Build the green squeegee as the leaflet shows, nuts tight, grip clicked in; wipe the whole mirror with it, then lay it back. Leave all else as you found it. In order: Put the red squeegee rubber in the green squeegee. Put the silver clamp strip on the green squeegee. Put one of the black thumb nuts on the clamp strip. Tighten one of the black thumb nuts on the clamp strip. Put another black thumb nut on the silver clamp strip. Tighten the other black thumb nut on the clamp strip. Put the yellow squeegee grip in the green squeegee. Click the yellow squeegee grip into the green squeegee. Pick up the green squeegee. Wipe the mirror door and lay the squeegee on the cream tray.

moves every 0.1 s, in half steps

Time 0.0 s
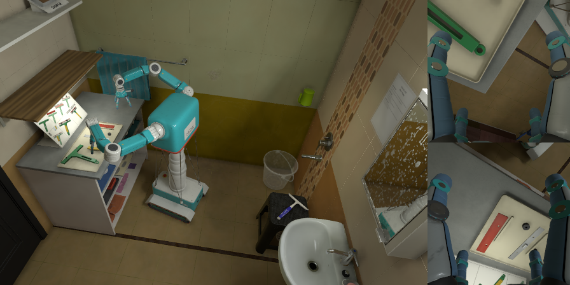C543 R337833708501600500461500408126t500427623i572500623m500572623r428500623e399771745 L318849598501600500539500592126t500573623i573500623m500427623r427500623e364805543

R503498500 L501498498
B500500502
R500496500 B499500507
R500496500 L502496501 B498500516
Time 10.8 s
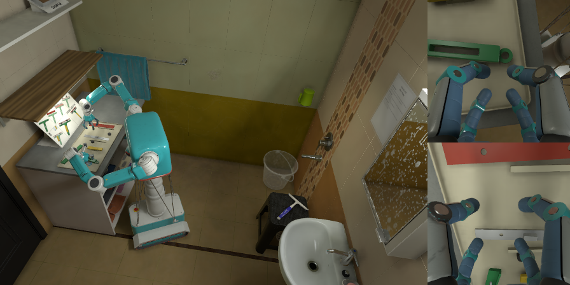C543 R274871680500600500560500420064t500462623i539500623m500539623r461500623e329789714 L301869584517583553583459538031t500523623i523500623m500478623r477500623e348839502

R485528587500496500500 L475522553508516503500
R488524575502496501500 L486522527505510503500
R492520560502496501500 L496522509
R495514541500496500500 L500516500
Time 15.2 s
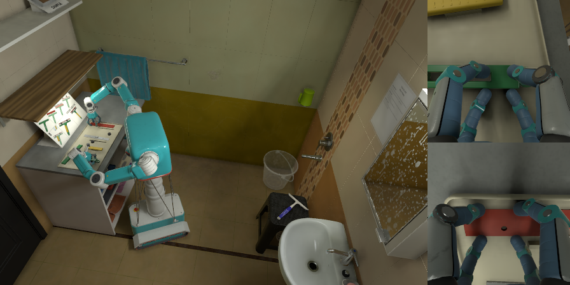C543 R271883700500600500563500422048t500470623i532500623m500531623r469500623e333794719 L300880595516582555584459536032t500523623i523500623m500477623r477500623e346843514

R504490498t500498500i503500500m500502500r498500500 L506502512502492501500
R508478496t500496500i504500500m500504500r496500500 L506502509500494500500
R527478492t500494500i506500500m500506500r494500500 L506502509500494500500
R549486490t500494500 L506500512500494500500
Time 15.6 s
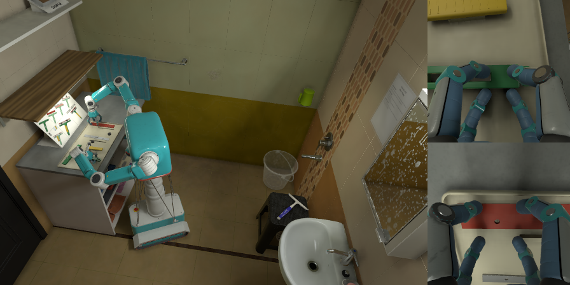C543 R274879700500600500563500422056t500466623i535500623m500535623r465500623e337794721 L301880598513582556582460541032t500523623i523500623m500477623r477500623e347844514

R559492490m500504500r496500500 L507494507500494500500
R557494489 L505486503
R544496490 L500476503
R529498494 L501468506
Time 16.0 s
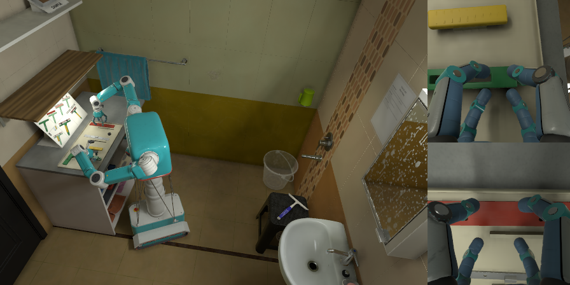C543 R285877699499600500563500423063t500462623i538500623m500538623r462500623e347795725 L301877600511582556581460543032t500523623i523500623m500477623r477500623e346843514

R515500496 L504470512
L505478513
L504490508
L500498500
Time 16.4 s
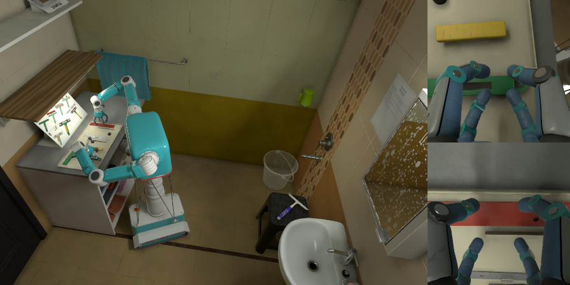C543 R287877699500600500563500422063t500462623i538500623m500538623r462500623e348796726 L302872603511582556581460543032t500523623i523500623m500477623r477500623e345840516

L500502497
hold
R501502496
R501510496
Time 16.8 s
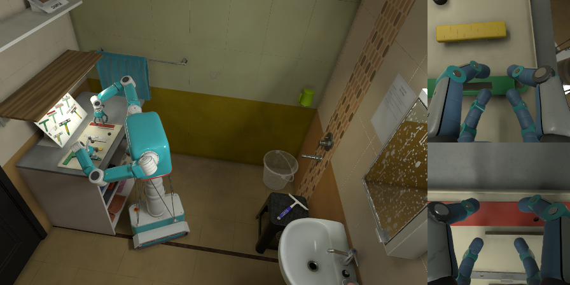C543 R287877699500600500563500422063t500462623i538500623m500538623r462500623e348796726 L302872603511582556581460543032t500523623i523500623m500477623r477500623e345840516

R501520496
R500524497
R500522497
R501518496
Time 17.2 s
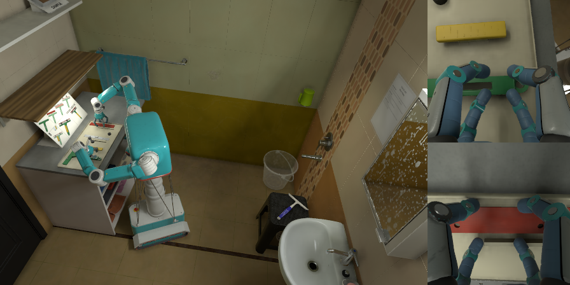C543 R287882699500600500563500423061t500462623i537500623m500537623r462500623e346795725 L302872603511582556581460543032t500523623i523500623m500477623r477500623e345840516

R502518497
R500516497i502500500m500504501
R500510497
Ri505500501m500507501
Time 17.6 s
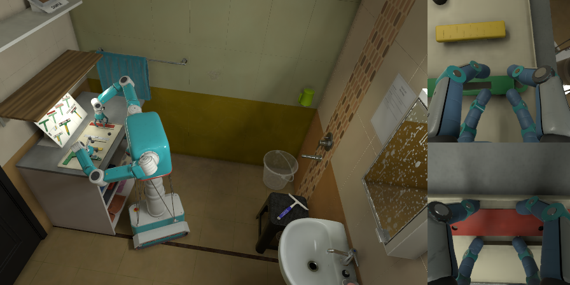C543 R287883699500600500563500423059t500462623i535500622m500534622r462500623e345795725 L302872603511582556581460543032t500523623i523500623m500477623r477500623e345840516

Rt500499501i506500501m500508502
Ri507500501
R500506497m500509502 L500502497
R500504497502502501500t500504500i499500501m500500501r504500500
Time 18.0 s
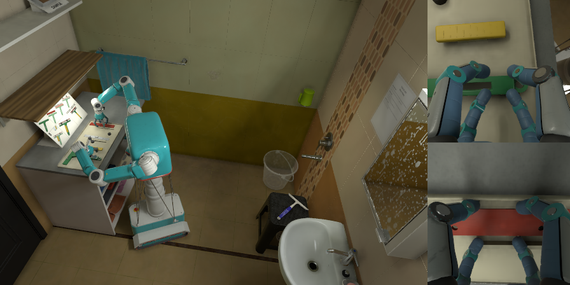C543 R287883699500600500563500422059t500462623i535500622m500535623r462500623e345795725 L302872603511582556581460543032t500523623i523500623m500477623r477500623e345840516

R500502497t500511500i497500501m500497501r511500500
Rt500506500i496500501m500496501
Rt500506500i495500500m500495500r505500500
Rt500501500i495500500m500495500r499500500
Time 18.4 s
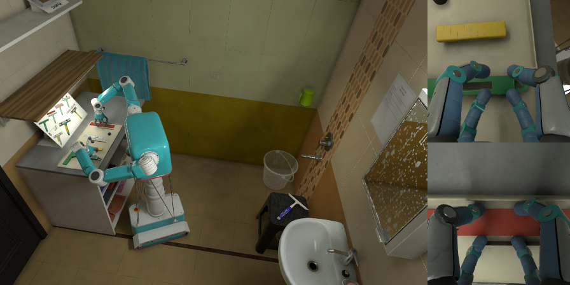C543 R287883699500600500563500422049t500470624i533500624m500532623r469500623e346795725 L302872603511582556581460543032t500523623i523500623m500477623r477500623e345840516

Rt500503499i497500499m500497499r503500499
Rt500503499i496500499m500496499r505500499
hold
hold
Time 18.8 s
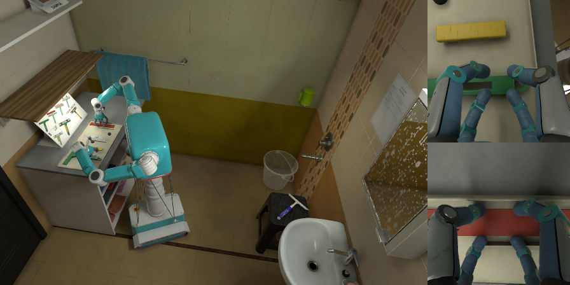C543 R287883699500600500563501422047t500470623i532500624m500531623r469500623e346795725 L302872603511582556581460543032t500523623i523500623m500477623r477500623e345840516

R501486496
R501470496
R501456496
R502452494
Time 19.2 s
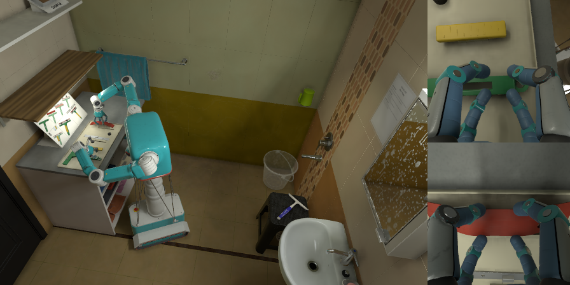C543 R287877699500600501562501422047t500470623i532500623m500531623r469500623e348795726 L302872603511582556581460543032t500523623i523500623m500477623r477500623e345840516

R500454490498498499500
R498460486500496497500
R493468478501492498500
R490476469500486500500
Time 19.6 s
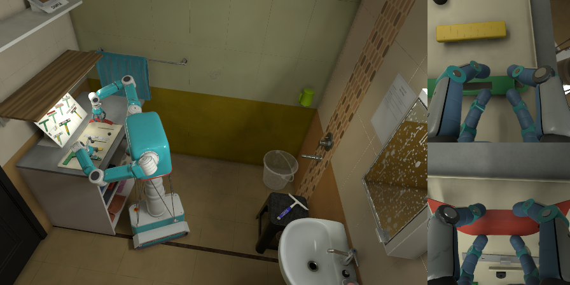C543 R286867696500600500566500425046t500471623i531500623m500530623r470500623e349795726 L302872603511582556581460543032t500523623i523500623m500477623r477500623e345840516

R485488452500478500500
R480498439500472500500
R475502431500468500500
R477502429500468500500
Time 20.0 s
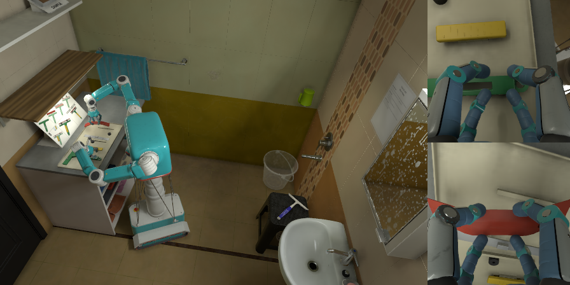C543 R281866684500600500581500441046t500471623i531500623m500530623r470500623e341793722 L302872603511582556581460543032t500523623i523500623m500477623r477500623e345840516

R477502429500468500500
R477502429500468500500
R477502429500468500500
R477500429500468500500e457490464
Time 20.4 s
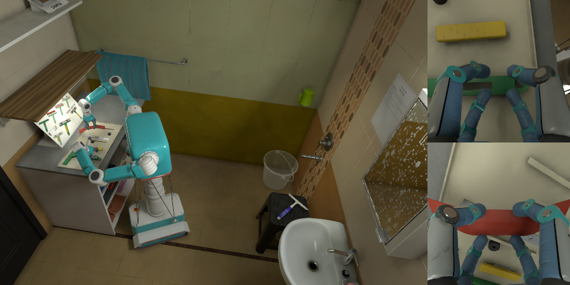C543 R276866669500600501593500462046t500471623i531500623m500530623r470500623e329791715 L302872603511582556581460543032t500523623i523500623m500477623r477500623e345840516

R477500432500468500500
R478500431500468500500
R478502431500468500500
R477502429500468500500
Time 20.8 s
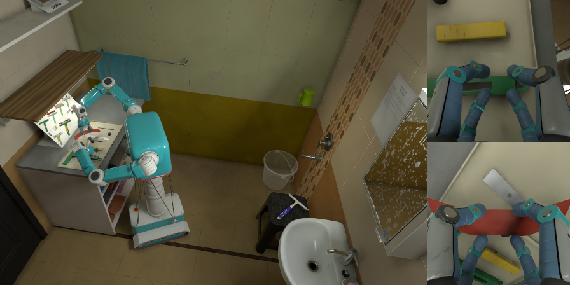C543 R271866655500600501599500486046t500471623i531500623m500530623r470500623e319789705 L302872603511582556581460543032t500523623i523500623m500477623r477500623e345840516

R475502431500468500500
R477502432500468500500
R478500431500468500500
R478500431500468500500
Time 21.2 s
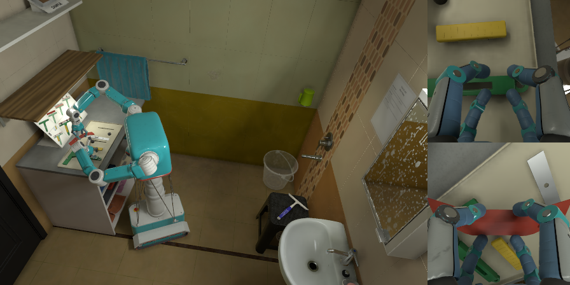C543 R266866640500600501599500510046t500471623i531500623m500530623r470500623e310789693 L302872603511582556581460543032t500523623i523500623m500477623r477500623e345840516

R477502432499468502500
R477502432499468502500e476508458
R477502429500468500500
R477500429500468500500
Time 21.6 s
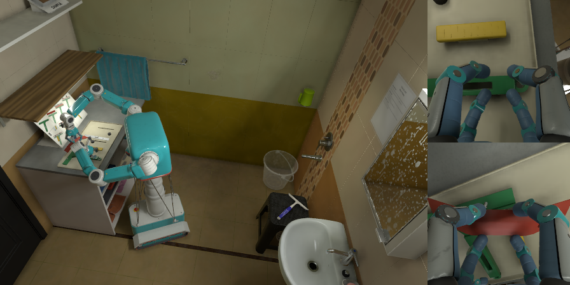C543 R261866625500600500594500534046t500471623i531500623m500530623r470500623e303790680 L302872603511582556581460543032t500523623i523500623m500477623r477500623e345840516

R479502433500468500500
R478502438500470500500
R482502443500474500500
R485502452500478500500
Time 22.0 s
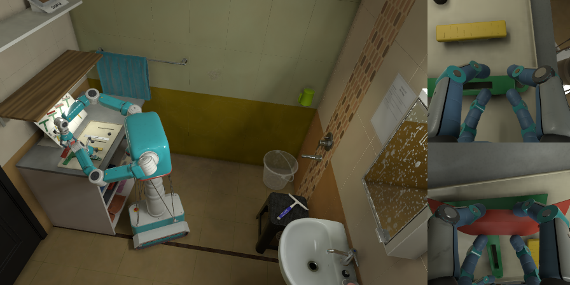C543 R257866613500600500585500553046t500471623i531500623m500530623r470500623e299793668 L302872603511582556581460543032t500523623i523500623m500477623r477500623e345840516

R489502467500484500500
R493502478500490500500
R496500488
R499500494
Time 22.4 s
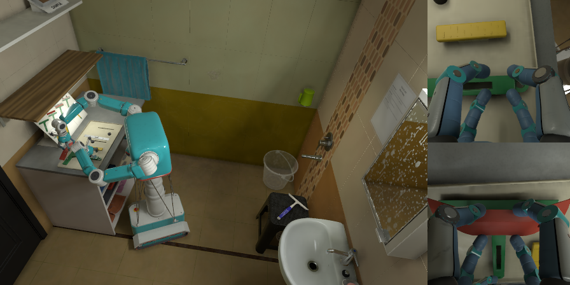C543 R255866609500600500581500558046t500471623i531500623m500530623r470500623e297794663 L302872603511582556581460543032t500523623i523500623m500477623r477500623e345840516

hold
hold
hold
hold
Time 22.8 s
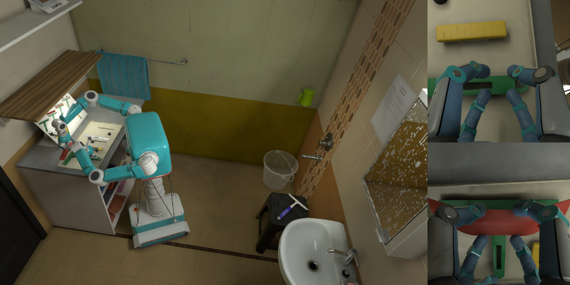C543 R256866609500600500581500558046t500471623i531500623m500530623r470500623e297794663 L302872603511582556581460543032t500523623i523500623m500477623r477500623e345840516

R498502499
hold
hold
hold
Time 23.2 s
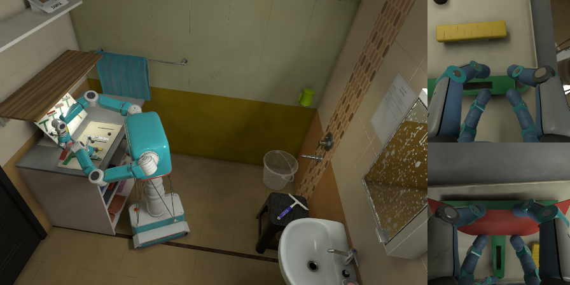C543 R255866609500600500581500558046t500471623i531500623m500530623r470500623e297794663 L302872603511582556581460543032t500523623i523500623m500477623r477500623e345840516

R500514497
R502526497
R502534497
R502538497
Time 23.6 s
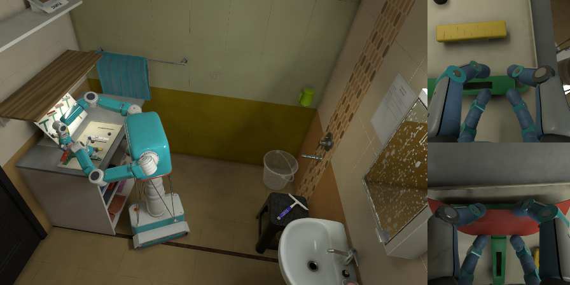C543 R256871609500600500581500558046t500471623i531500623m500530623r470500623e297796663 L302872603511582556581460543032t500523623i523500623m500477623r477500623e345840516

R502532497
R501524498
R500516497
R500510497
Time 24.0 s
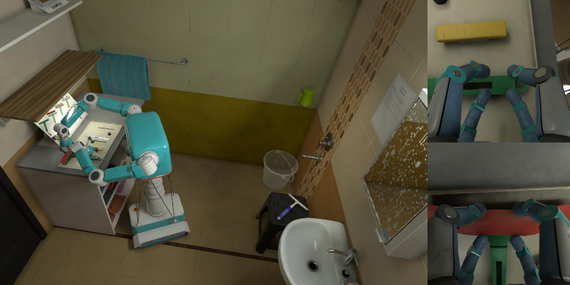C543 R256876609500600500581500558046t500471623i531500623m500530623r470500623e296799662 L302872603511582556581460543032t500523623i523500623m500477623r477500623e345840516

R500508497
R501508498
R501508498
R501508498
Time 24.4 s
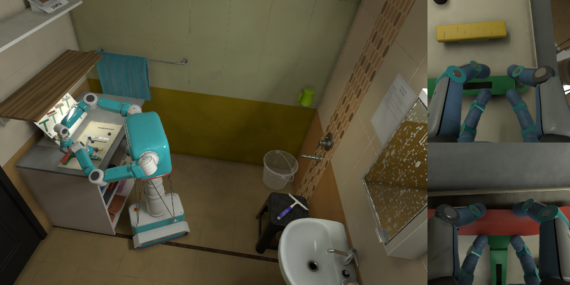C543 R256877609500600500581500558046t500471623i531500623m500530623r470500623e296800662 L302872603511582556581460543032t500523623i523500623m500477623r477500623e345840516

R500508497
R500508497
R500508497
R501508496
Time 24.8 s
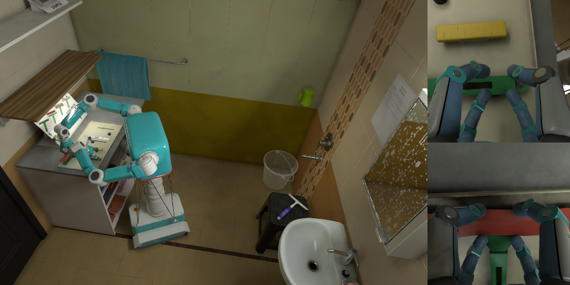C543 R256878609500600500581500558046t500471623i531500623m500530623r470500623e296800662 L302872603511582556581460543032t500523623i523500623m500477623r477500623e345840516

R501508496
R501508498
hold
hold
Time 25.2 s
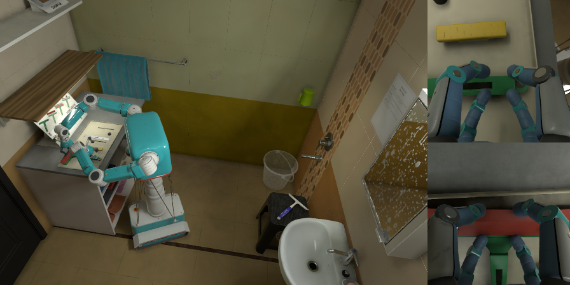C543 R256879609500600500581500558046t500471623i531500623m500530623r470500623e296801662 L302872603511582556581460543032t500523623i523500623m500477623r477500623e345840516

Ri497500499
R500504497t500500499i499500499m500500499r501500499
Rt500496500i502500500m500503500r497500500
Rt500494500i505500500m500506500r494500500
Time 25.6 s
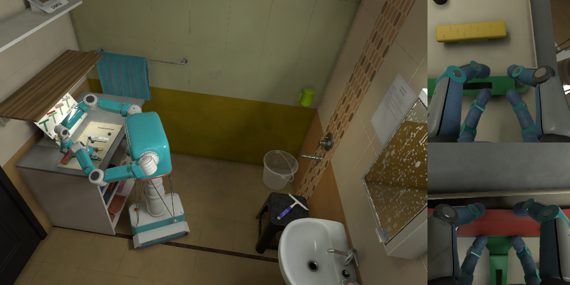C543 R256879609500600500581500558049t500469623i532500623m500531623r470500623e296801662 L302872603511582556581460543032t500523623i523500623m500477623r477500623e345840516

Rt500494500i505500500r494500500
Rm500505500r493500500
Rm500504501r495500501
Rm500504501r496500501
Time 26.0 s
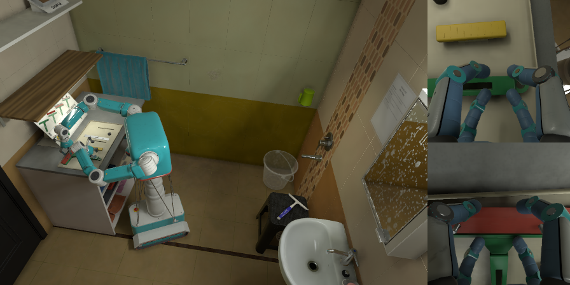C543 R256879609500600500581500558058t500464623i536500623m500536623r464500623e296801662 L302872603511582556581460543032t500523623i523500623m500477623r477500623e345840516

R501500498
R501492498
R500482497m500501500r499500500
R501472496m500499500r501500500
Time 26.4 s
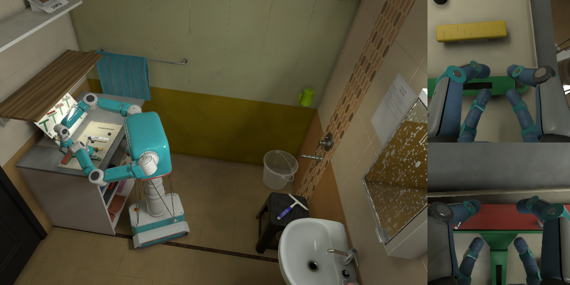C543 R256877609500600500581500558061t500464623i536500623m500538623r462500623e296800662 L302872603511582556581460543032t500523623i523500623m500477623r477500623e345840516

R501468498m500498500r502500500
R501472498
R500480497
R500492497
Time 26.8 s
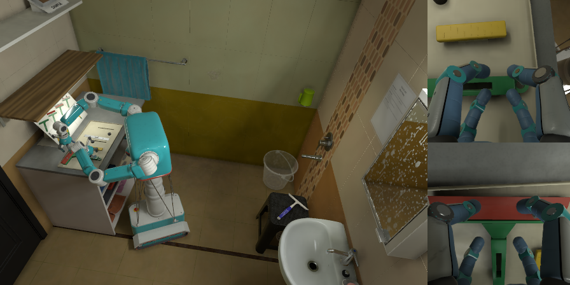C543 R256871609500600500581500558059t500464623i536500623m500536623r464500623e297797663 L302872603511582556581460543032t500523623i523500623m500477623r477500623e345840516

hold
hold
R505502506500504500500t500508500i492500500m500491500r509500500
R514502518500508500500t500512500i488500500m500488500r512500500
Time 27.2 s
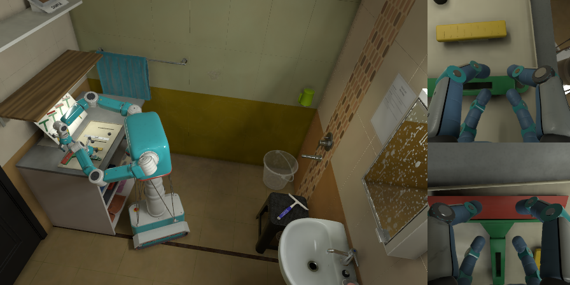C543 R256871610500600500582500557051t500468623i533500623m500532624r467500624e297797664 L302872603511582556581460543032t500523623i523500623m500477623r477500623e345840516

R522502531500514500500t500504500i497500500m500497499r503500499e512488553
R527504541500520500500t500509497i485500496m500485495r516500495
R535504552500526500500t500503500i497500500m500496500r504500500
R539506562500528500500t500509497i488500496m500487496r513500496
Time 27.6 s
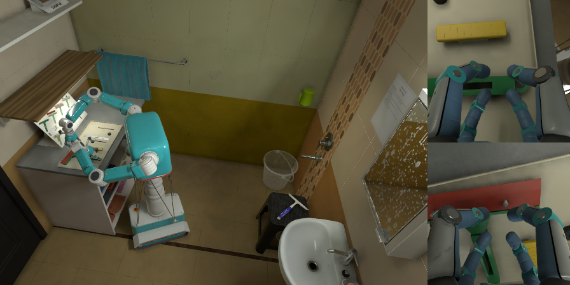C543 R263871621499600500590501543032t500476622i523500622m500522622r478500622e300793673 L302872603511582556581460543032t500523623i523500623m500477623r477500623e345840516

R542504565500530500500t500518492i476500487m500476487r524500487
R542506565501530498500t500502500i496500499m500496499r504500499
R544506563501530498500t500493504i510500505m500511505r489500505
R542506565500530500500
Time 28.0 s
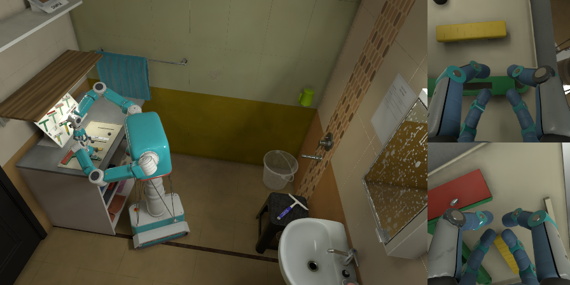C543 R272872636499600500598501521025t500479622i518500621m500517621r483500621e306791688 L302872603511582556581460543032t500523623i523500623m500477623r477500623e345840516

R542504565500532500500i510500504
R542504565501532498500
R542504562501530498500t500499500e553500570
R539506559500528500500 Le498500530
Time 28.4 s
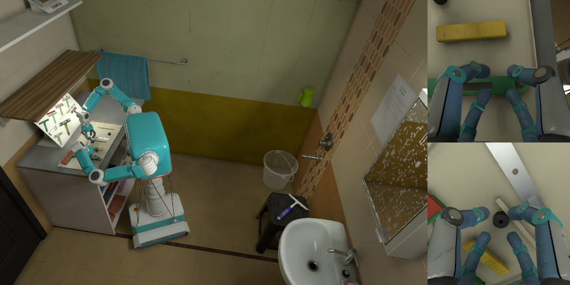C543 R280873648500600500600500500035t500476623i524500623m500524623r476500623e316790702 L302872603511582556581460543032t500523623i523500623m500477623r477500623e345840516

R534504549500524500500
R528504540501520498500
R519502528501514498500
R512504518501508498500
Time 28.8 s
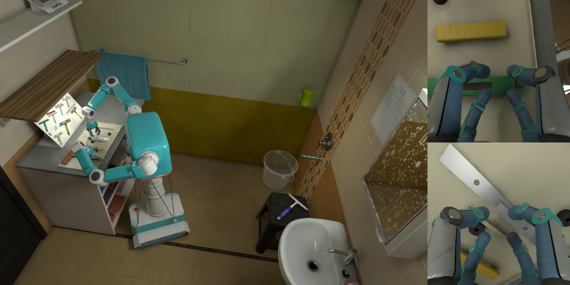C543 R287873659500600500599500484035t500476623i524500623m500524623r476500623e324790711 L302872603511582556581460543032t500523623i523500623m500477623r477500623e345841517

R507504507
hold
R501502496500500500500
hold
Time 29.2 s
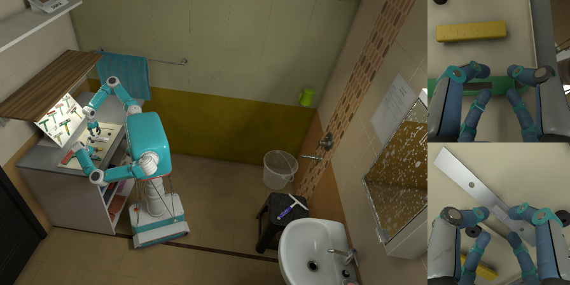C543 R287873660500600500599500484035t500476623i524500623m500524623r476500623e325791712 L302872603511582556581460543032t500523623i523500623m500477623r477500623e345841517

hold
R500512497
R501524498
R501530498
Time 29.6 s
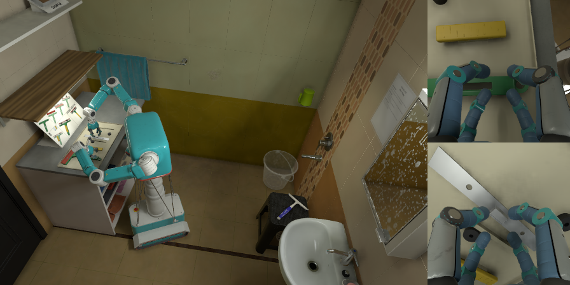C543 R287876660500600500599500484035t500476623i524500623m500524623r476500623e325791711 L302872603511582556581460543032t500523623i523500623m500477623r477500623e345841517

R501530498
R502526497
R501522496
hold
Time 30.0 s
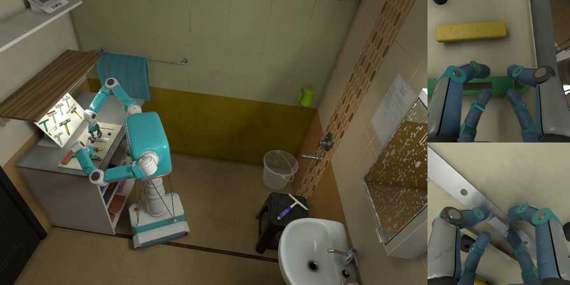C543 R287881660500600500599500484035t500476623i524500623m500524623r476500623e323793711 L302872603511582556581460543032t500523623i523500623m500477623r477500623e345841517

hold
hold
R501502496t500505500i495500500m500495500r505500500
hold
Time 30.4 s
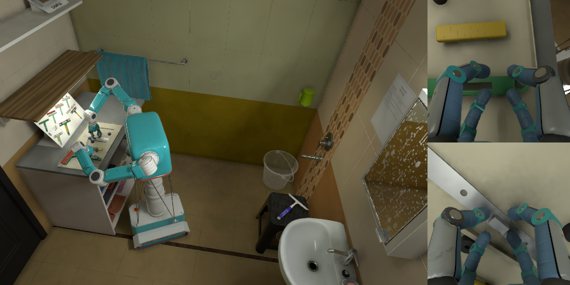C543 R287881660500600500599500484034t500477623i524500623m500524623r476500623e323793710 L302872603511582556581460543032t500523623i523500623m500477623r477500623e345841517

Rt500505500i495500500m500495500r505500500
Rt500505500i495500500m500495500r506500500
Rt500505500i495500500m500495500r505500500
Rt500503500i495500500m500494500r506500500
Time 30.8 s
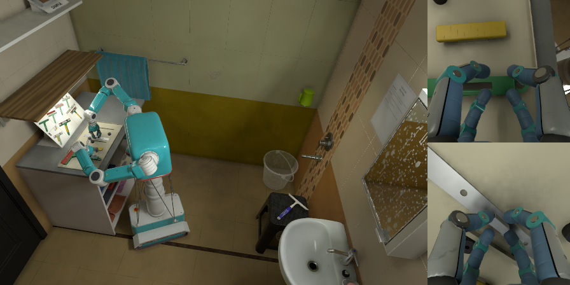C543 R287881660500600500599500484023t500482624i518500623m500519624r483500624e323793710 L302872603511582556581460543032t500523623i523500623m500477623r477500623e345841517

Rt500499500i494500500m500499500r506500500
Ri494500500m500500499r506500500
Ri494500500r506500500
R500502497i494500499r506500499
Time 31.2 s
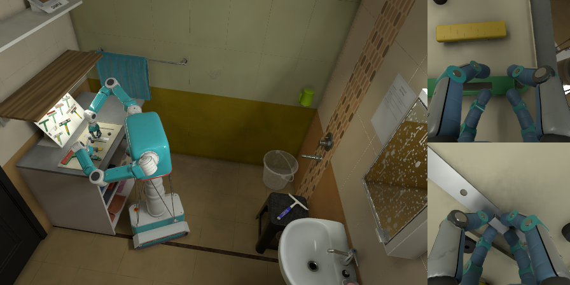C543 R287881660500600500599500484024t500481624i512500624m500519624r489500624e323793710 L302872603511582556581460543032t500523623i523500623m500477623r477500623e345841517

Rt500504498i496500497m500494498r505500497
Rt500508497i491500495m500489496r510500494
Rt500510495i486500491m500485493r514500491
Rt500510496m500485493r514500492
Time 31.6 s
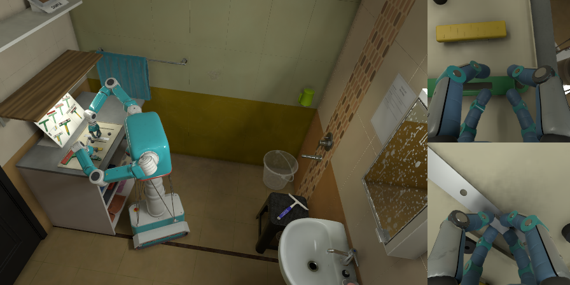C543 R287881660500600500599500484021t500483623i511500623m500517623r490500623e323793711 L302872603511582556581460543032t500523623i523500623m500477623r477500623e345841517

hold
hold
R501486496i487500493
R501472496
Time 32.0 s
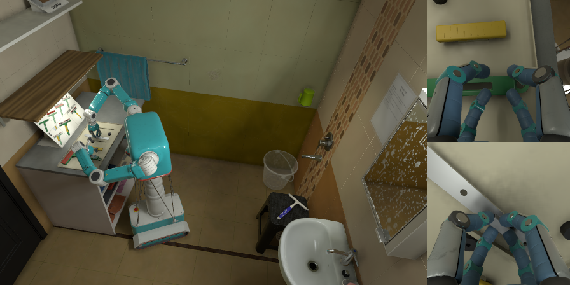C543 R287879660500600500599500484020t500483623i511500623m500517623r490500623e323793711 L302872603511582556581460543032t500523623i523500623m500477623r477500623e345841517

R499462494
R499460492500498500500
R493466483500494500500e509490504
R485478472501488498500
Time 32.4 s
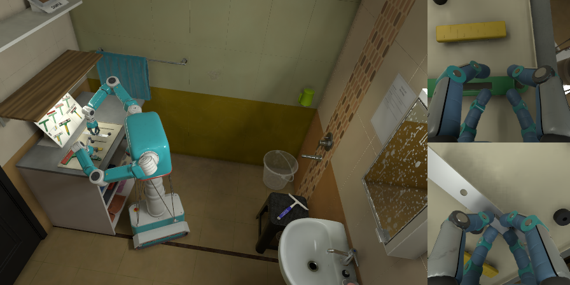C543 R286871658500600500599500487020t500483623i511500623m500517623r490500623e325790711 L302872603511582556581460543032t500523623i523500623m500477623r477500623e345841517

R475490455501480498500
R467500442500474500500
R462504436500472500500
R461504433500470500500
